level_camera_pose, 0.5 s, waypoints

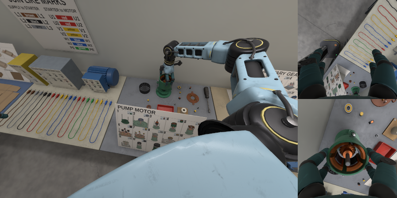R 121 533 510, 0 100 -1, 32 -1 -95, 81, tips 19 -48 131, 19 49 131, -19 49 131, -19 -48 131. L -494 330 74, 0 100 0, -44 0 90, 112, tips 19 66 131, 19 -66 131, -19 -66 131, -19 66 131. Base. Head -26 57. Camera 684, 0 84 54, 100 0 0
R530633377500600499532499405081t500500500i500500500m500500500r500500500 L376583268500600500456500590112t500500500i500500500m500500500r500500500 B500500500 E500500

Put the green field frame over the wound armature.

R530644377500600500533500405066t499540492i502440482m502440481r502559481 L376583268500600500457500590112 E501500
